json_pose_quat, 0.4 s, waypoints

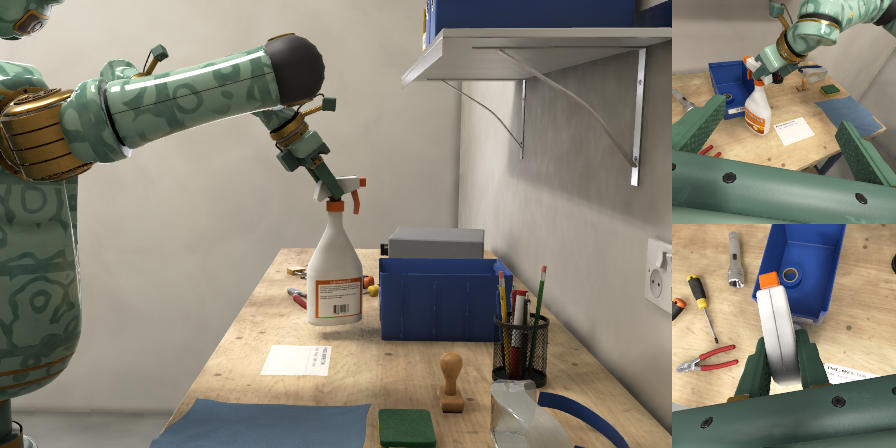R 561 -212 268, 56 -22 -80, -35 -94 1, 24. L 434 53 408, 24 -92 -32, -97 -23 -5, 110. Camera -305 -1157 392, 67 73 -14, 73 -68 0
{"right": {"position": [0.561, -0.212, 0.268], "rotation": [0.062, 0.934, -0.169, 0.308], "gripper": 0.024}, "left": {"position": [0.434, 0.053, 0.408], "rotation": [0.346, 0.630, -0.514, 0.469], "gripper": 0.110}}

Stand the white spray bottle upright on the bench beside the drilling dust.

{"right": {"position": [0.558, -0.211, 0.257], "rotation": [0.064, 0.935, -0.169, 0.305], "gripper": 0.000}, "left": {"position": [0.433, 0.054, 0.408], "rotation": [0.345, 0.629, -0.514, 0.470]}}
